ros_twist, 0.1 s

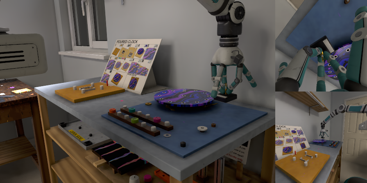R 742 -153 93, 1 0 -100, 10 99 0, 2, tips 0 -9 146, 106 -35 135, 6 8 147, -5 6 146, -105 -34 136. Base. Camera 28 -586 295, 58 77 -24, 79 -61 -4

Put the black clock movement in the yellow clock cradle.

twist: {linear: {x: -0.120, y: 0.263, z: 0.027}, angular: {x: -0.01, y: -0.01, z: 0.14}}
gripper: {position: 0.000}
thumb: {thumb_x: 0.000, thumb_y: 0.000, thumb_z: 0.000}
index: {index_x: -0.014, index_y: 0.005, index_z: 0.012}
middle: {middle_x: 0.000, middle_y: 0.000, middle_z: 0.000}
ring: {ring_x: 0.000, ring_y: 0.000, ring_z: 0.000}
little: {little_x: 0.021, little_y: 0.007, little_z: 0.006}
cmd_vel: {linear: {x: 0.000, y: 0.000}, angular: {z: 0.00}}
